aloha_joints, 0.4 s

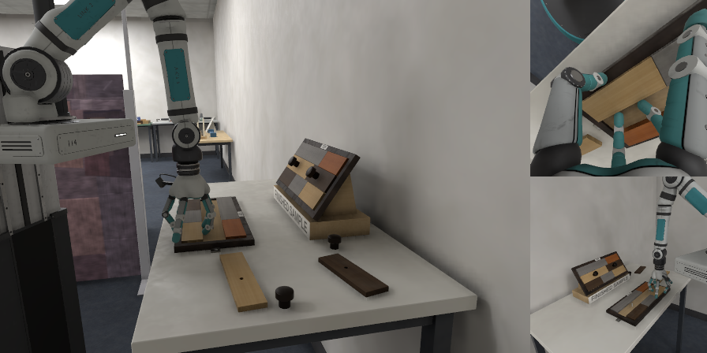R joints -24 38 137 0 5 3, 353 131 33, 0 0 -100, 93 37 0, 66, tips 0 -41 147, 111 -36 131, 24 33 147, -24 33 147, -113 -37 129. Torso joints 812. Base. Camera 723 -730 364, -18 96 -21, 98 18 -2
[-0.419, 0.659, 2.397, -0.006, 0.085, 0.045, 0.42, 0.000, -0.041, 0.147, 0.111, -0.036, 0.131, 0.024, 0.033, 0.147, -0.024, 0.033, 0.147, -0.113, -0.037, 0.129, 0.812, 0.000, 0.000, 0.000]

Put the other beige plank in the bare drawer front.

[-0.402, 0.498, 2.436, -0.002, 0.208, 0.024, 0.41, 0.000, -0.041, 0.147, 0.113, -0.037, 0.129, 0.025, 0.033, 0.147, -0.025, 0.033, 0.146, -0.113, -0.037, 0.129, 0.812, 0.000, 0.000, 0.000]
